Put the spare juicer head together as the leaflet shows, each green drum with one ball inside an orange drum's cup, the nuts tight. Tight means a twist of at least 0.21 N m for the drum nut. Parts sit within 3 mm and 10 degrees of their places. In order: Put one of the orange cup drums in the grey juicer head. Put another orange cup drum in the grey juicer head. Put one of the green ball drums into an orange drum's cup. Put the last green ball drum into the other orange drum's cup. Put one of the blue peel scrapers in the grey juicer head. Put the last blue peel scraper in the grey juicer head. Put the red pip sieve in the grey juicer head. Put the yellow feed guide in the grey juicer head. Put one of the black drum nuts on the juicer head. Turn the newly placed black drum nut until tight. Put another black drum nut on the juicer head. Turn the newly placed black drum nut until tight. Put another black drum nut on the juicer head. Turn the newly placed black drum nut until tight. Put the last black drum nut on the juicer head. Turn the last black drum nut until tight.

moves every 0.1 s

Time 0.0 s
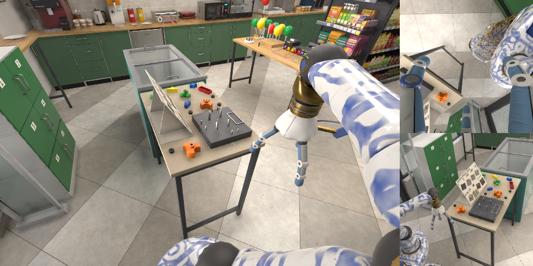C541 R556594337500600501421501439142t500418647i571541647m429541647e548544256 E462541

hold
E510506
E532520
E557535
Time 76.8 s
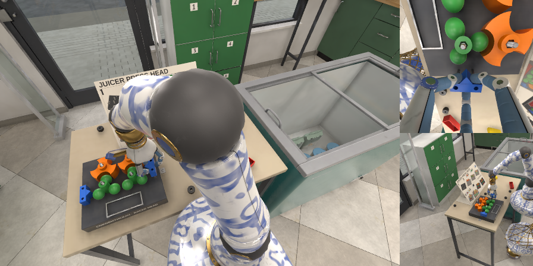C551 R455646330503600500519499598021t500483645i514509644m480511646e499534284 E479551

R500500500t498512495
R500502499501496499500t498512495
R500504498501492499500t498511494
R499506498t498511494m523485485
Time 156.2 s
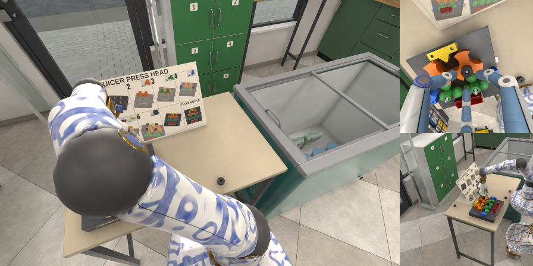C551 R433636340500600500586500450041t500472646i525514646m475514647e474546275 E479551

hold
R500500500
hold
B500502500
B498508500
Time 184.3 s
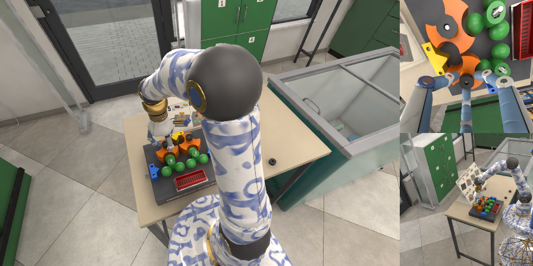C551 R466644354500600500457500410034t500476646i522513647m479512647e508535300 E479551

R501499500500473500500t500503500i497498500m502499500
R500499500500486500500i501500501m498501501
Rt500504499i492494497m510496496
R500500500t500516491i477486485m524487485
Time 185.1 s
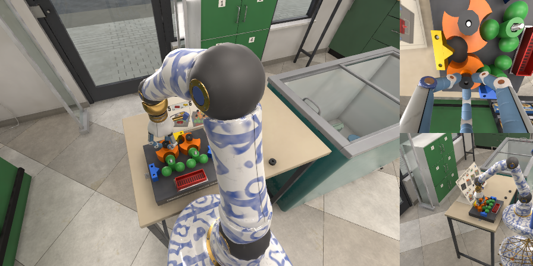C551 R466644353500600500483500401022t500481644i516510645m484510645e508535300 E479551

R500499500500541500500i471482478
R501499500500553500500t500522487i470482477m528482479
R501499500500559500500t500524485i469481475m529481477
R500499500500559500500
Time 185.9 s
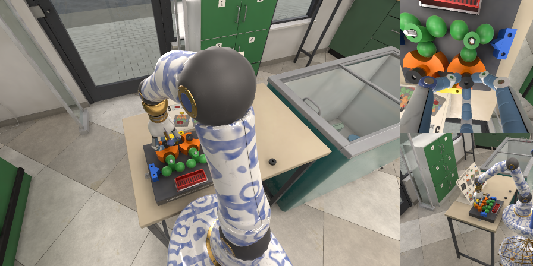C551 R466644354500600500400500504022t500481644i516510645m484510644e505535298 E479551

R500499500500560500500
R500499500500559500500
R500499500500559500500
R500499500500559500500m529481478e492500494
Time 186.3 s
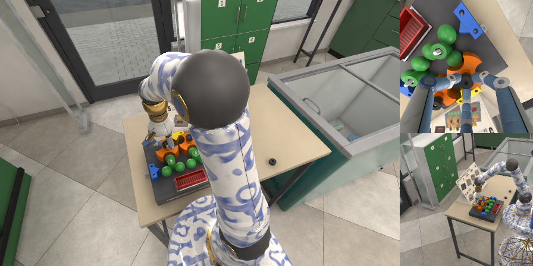C551 R466644354500600500437500578022t500481644i516510645m484510644e503536297 E479551

R500499500500559500500
R500499499500559500500
R500498499500559500500
R500498499501559500500
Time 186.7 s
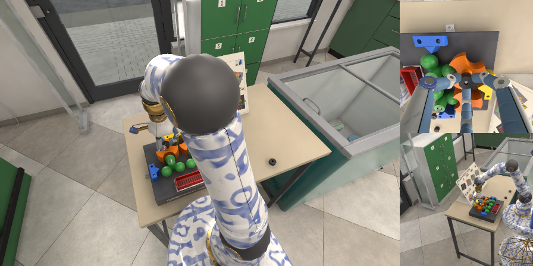C551 R466644354500600500518500598022t500481644i516510645m484510645e500536295 E479551

R500498499501559500500
R500498499500559500500
R499498499500555500500
R499498500500550500500m527480479
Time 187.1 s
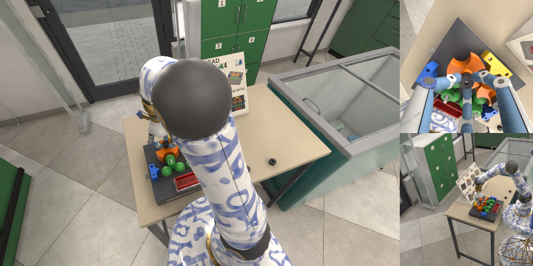C551 R466644353500600500590500544022t500481644i517508645m485512644e497536293 E479551

R499498500500543500500
R499498500500539500500i466484474m524477480
R499498500501535500500e493501494
R499498500501531500500
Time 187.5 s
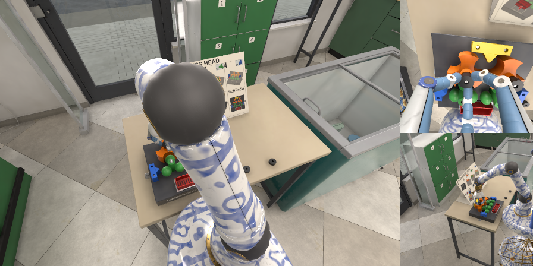C551 R467644353500600500600500494022t500481644i518507645m486512644e495537291 E479551

R499498500500526500500m523476480
R499498501500523500500
R499498501500519500500i465486474m522475480
R499498501500515500500
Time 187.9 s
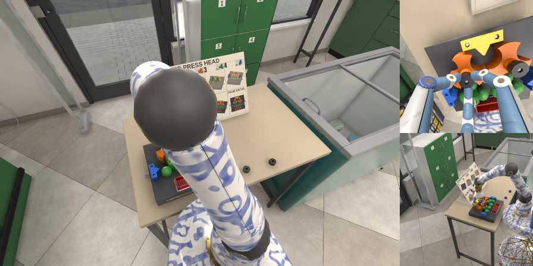C551 R466644353500600500590500457022t500481644i519506645m487512644e493537290 E479551

R500498501500509500500t501524486i464487474m522473480
hold
Rt501524486i463489474m522475480
Rt501524486m525484482
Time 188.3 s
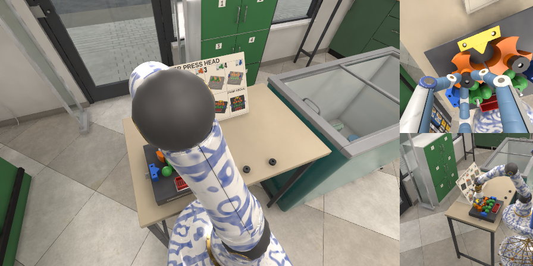C551 R466644353500600500587500450021t500482644i520506645m484504644e492537290 E479551

R500498501500502500500t501524486i462488473m525485482
R500498500500510500500
R501498500500519500500t501523486i462488473m526485482
R501498500500524500500
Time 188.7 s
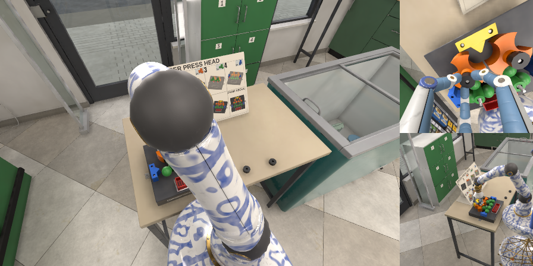C551 R466644353500600500580500440021t500482644i520506645m484506644e492538290 E479551

R501498500501524500500
R502498500501516500500t501523486i460490472m524483482
Rt501523486i459492472
Rt501523486
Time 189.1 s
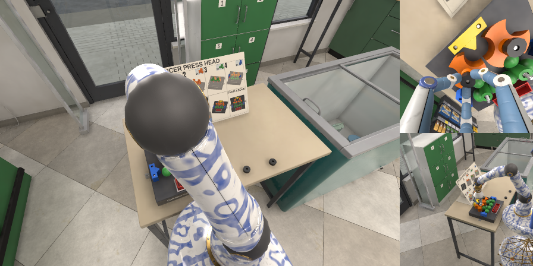C551 R466644354500600500565500424022t500482644i521504645m486509644e491538289 E479551

R502499500t502523486i458493471m523480482
Rt502523486
Rt502523486i458494471m524479481
Rt501517490i467492478m521485486
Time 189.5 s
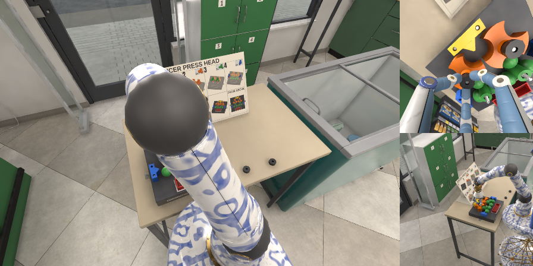C551 R466644354500600500565500424021t500483644i518505644m483509645e490538289 E479551

R500499498500499500500t500506497i489498495m509494496
R500499498500497500500t500499500i501500500m501500500
R500499498500491500500t500499500i502501500m500501500
R500499499500483500500t500499500i502501500m499501500
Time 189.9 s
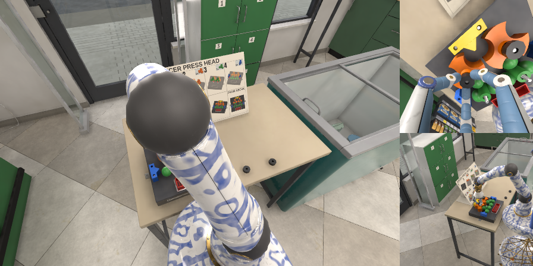C551 R466644354500600500569500427026t500480644i521505645m482510646e491538289 E479551

R501500499500466500500t500499500i501502500m499501500
R501500499500451500500t500497500i502502500m497502500
R501500500500442500500i503502500
R500500500500439500500
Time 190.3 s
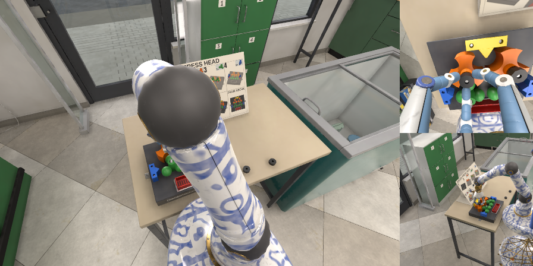C551 R466644354500600500598500482031t500477644i523507645m480511646e494537291 E479551

R500499500500438500500t500498500i501502500m497502500
R500499500500439500500t500497501i501504500m497502500
R500500501500439500500t500496502i500505501m497502501
R500500501500438500500t500498502i497503501m501499501
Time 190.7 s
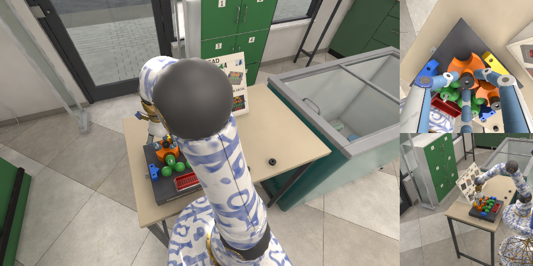C551 R466644354500600500576500565037t500474645i525511646m477513646e498536293 E479551

R501500500500439500500t500505501i492499501m503498501
R501500500499443500500t500504500i492497500m504498500
R500500500499456500500t500505500i496498500m505498500
R500500500500472500500t500504500i500499500m505497500
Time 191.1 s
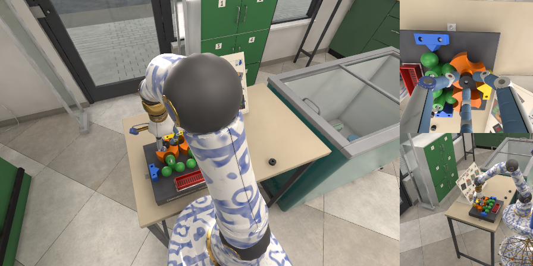C551 R466644354500600500507500600029t500477646i518511647m480512647e501536295 E479551

R500499499500492500500t500504500i501500500
R500499500500508500500t500499500m502499500
R500500500500518500500t500510495i485492493m514492492
R500500500500522500500t500519490i474486485m525485484
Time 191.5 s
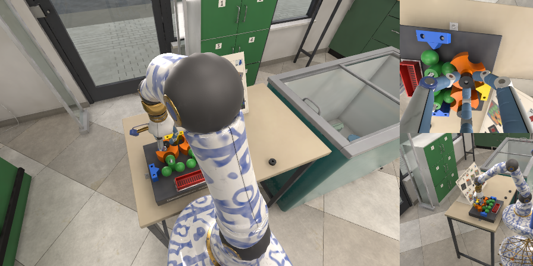C551 R466644354500600500511500599026t500479646i518510646m483511647e501536295 E479551

R500500500500522500500i477487486m523485485
R500499500500520500500t500519490i473487483m524483483
R500499499500517500500t500522488i469487480m526480480
R500499500500515500500t500525486i465487477m527477477
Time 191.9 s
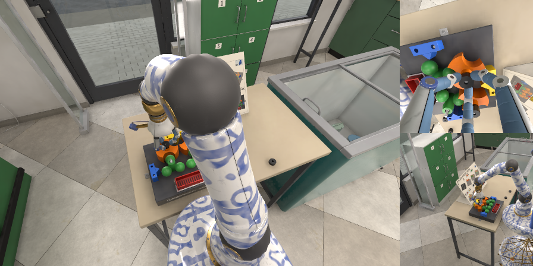C551 R466644354500600500536500593023t500481645i519506646m487513646e500536295 E479551

R499499500500513500500t500527484i462486473m529474473
R499499500500512500500m527473474
R499499500500510500500i462487473m526472474
R499499500500508500500i462488473m525470474e497500496
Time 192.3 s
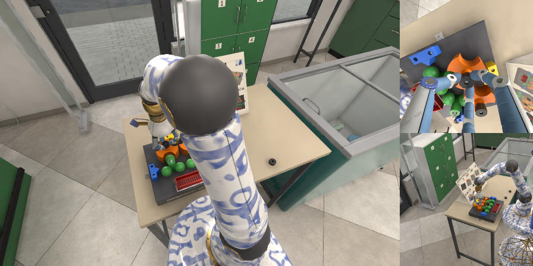C551 R466644354500600500552500586022t500481645i519505646m489515645e499536295 E479551

hold
Ri461490473m523468474
hold
Rt501527484i461491473m523467473
Rt501521489i469489480m521473480
R499498500t500507497i488497495m508491495
Rt500499500i501500500m499500500
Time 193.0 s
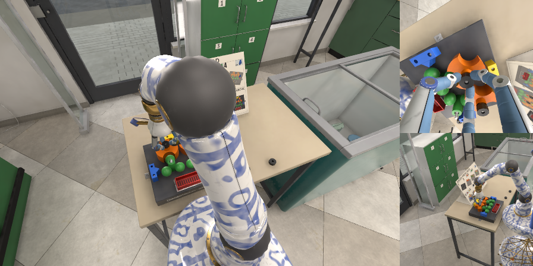C551 R466644353500600499555500583023t500481646i520505646m489516646e499536294 E479551

R499497500t500499500m499500500
Rt500498500i501501500m498500500
R500497500t500498500i501501500
R501496500t500494500i505504500m493501500
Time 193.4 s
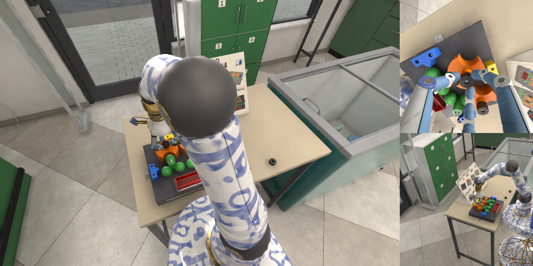C551 R466643354500600500556500583028t500478646i521506646m487518646e499536294 E479551

R502491500t500493500i504506500m490501500
R504487499500498500500t500495500i503506500m489499500
R510486498500493500500m493498500
R517487497500487500500t500499501i501503501m497497501
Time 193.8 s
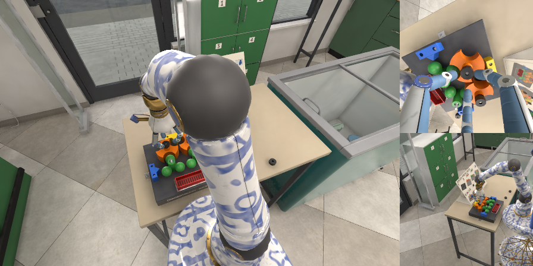C551 R469638353500600500550500587041t500472646i525513646m476516646e502534292 E479551

R529490495500478500500
R541493493500470500500m500499500
R552497491500462500500m500499500
R558501490500457500500
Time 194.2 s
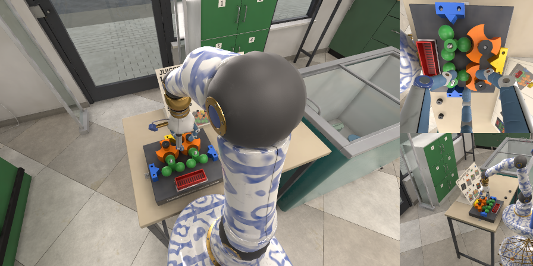C551 R487636350499600501506500600042t500471647i525514647m476515647e514531287 E479551

R563506489499454499500
R564510489499453499500
R565516489500451499500
R565522489500451499500
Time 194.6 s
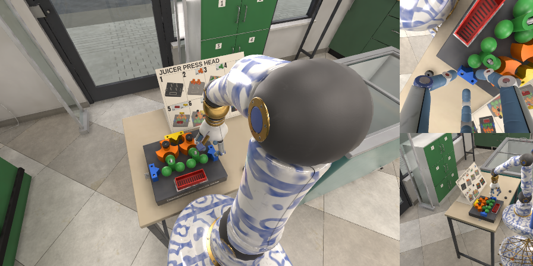C551 R514641346499600500441499581042t500471647i525514647m475514647e524529281 E479551

R564526489500452499500
R561529490500455499500
R555530491500459499500
R548530492500464499500
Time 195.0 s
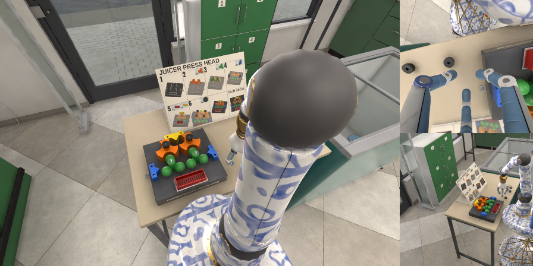C551 R535651342499600500407499537042t500471647i525514647m475514647e524530286 E479551

R536528494500473499500
R525524497501482499500
R514517499501490499500
R507510499500495499500
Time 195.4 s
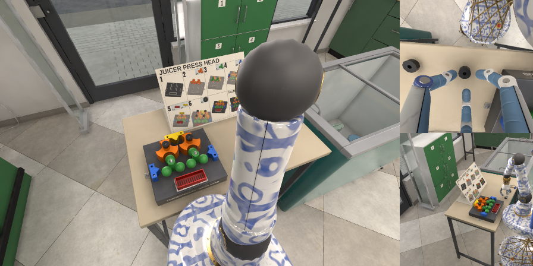C551 R547661340499600500400499508042t500471647i525514647m475514647e523533297 E479551

R503505499
hold
hold
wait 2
R500502500
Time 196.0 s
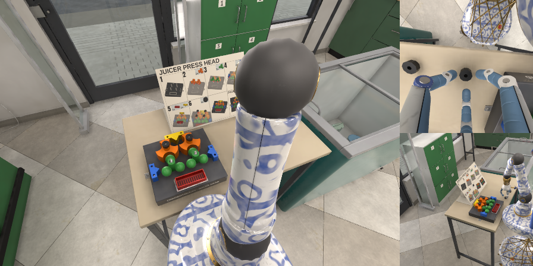C551 R547662340500600500400500507042t500471647i525514647m475514647e523533299 E479551

R501505500
R501509501
R500512500t500503500i497499500m503498500
R500512500t500509500i492496500m508496500
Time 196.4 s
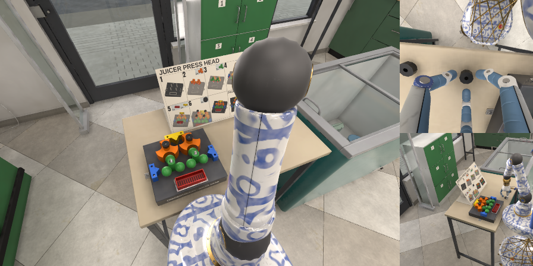C551 R547666340500600500400500507041t500472647i525514647m476514647e523535303 E479551

R500510500t500505499i496498499m503498499
R500507500t500507497i491495496m509495496
R500504500t500502500i498499500m502499500
Rt500503501i497498501m503498501
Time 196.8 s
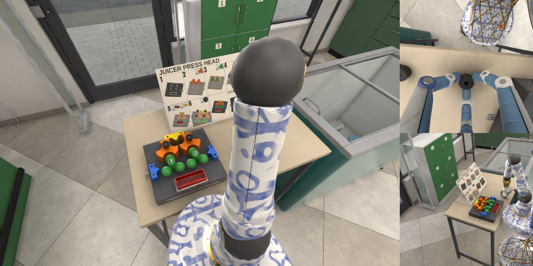C551 R547669340500600500400500507027t500479645i518511645m482511645e523536306 E479551

Rt500504499i495497498m505497498
Rt500512494i484491491m516491491
Rt500519489i475486483m524486483
R500500500t500518490i477487485
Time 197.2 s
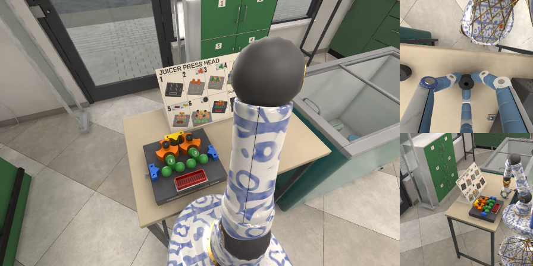C551 R547669340500600500400500507023t500481645i517509645m483510645e523536306 E479551

Rm523487485
Rt500516491i478489486
Ri477489486
hold
